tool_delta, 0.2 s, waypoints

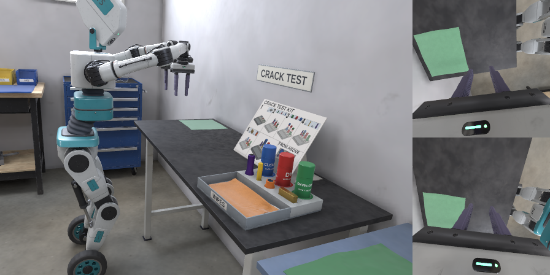R -124 261 1770, 0 100 0, -92 0 -39, 50. L -205 260 1959, 0 100 0, -92 0 -39, 49. Base. Camera 489, 2 28 96, 100 -8 0

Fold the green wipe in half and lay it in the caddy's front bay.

R500500500 L500500500 B505500500
